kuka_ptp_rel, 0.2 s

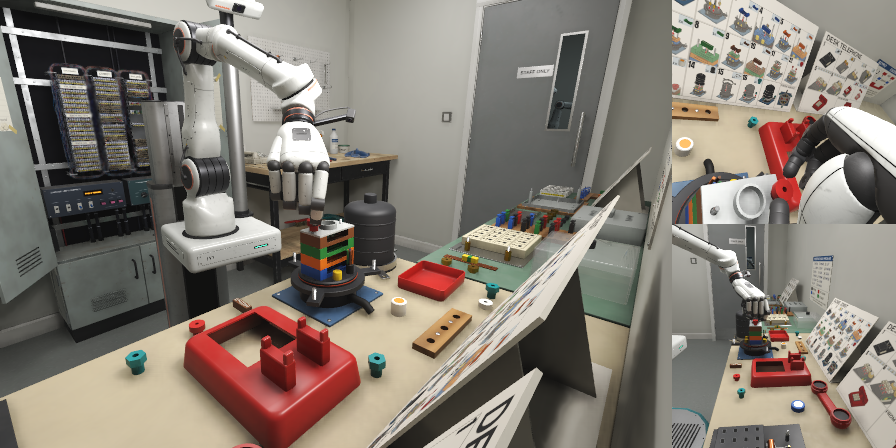R joints -10 -3 117 -51 49 53, 599 13 172, 2 -1 -100, 85 -53 3, 15, tips 25 41 155, 25 93 157, 9 62 105, -14 57 93, -30 55 84. Torso joints 465. Base. Camera 1123 -361 361, -74 61 -29, 63 77 1

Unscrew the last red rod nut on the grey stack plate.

PTP_REL {A1 -3.48, A2 4.43, A3 -5.08, A4 -7.36, A5 14.74, A6 12.25}
GRIP(15.6)
